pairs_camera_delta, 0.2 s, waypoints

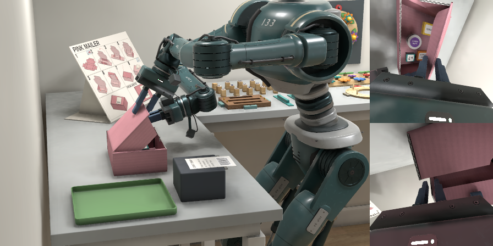R -133 -6 1840, -94 31 -10, 18 26 -95, 16. L -125 -31 1733, -49 86 12, -84 -44 -32, 20. Base. Camera 1384, -2 -96 -27

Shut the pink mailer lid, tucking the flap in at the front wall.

R: position x=+31 y=-13 z=+7 rotation rx=+0.4 ry=+1.1 rz=-3.2 grip=+1 | L: position x=+0 y=+1 z=+0 rotation rx=+0.1 ry=-0.1 rz=-0.1 grip=-1 | base forward=+0 left=+0 turn_left=+0.0
